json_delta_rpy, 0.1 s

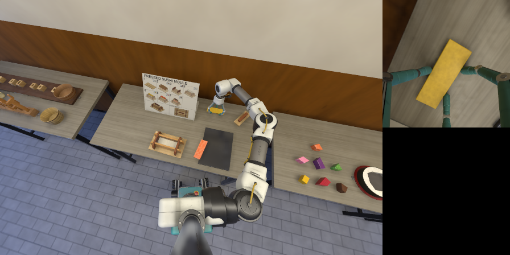R 694 -239 12, 0 0 -100, -96 28 0, 65, tips 0 -39 200, 33 20 199, -33 20 200. Base. Camera 81 -11 1020, 43 -2 -90, -5 -100 0

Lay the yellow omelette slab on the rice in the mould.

{"arm": {"position": {"x": -0.3, "y": 0.1, "z": 12.7}, "grip": 0.29}}
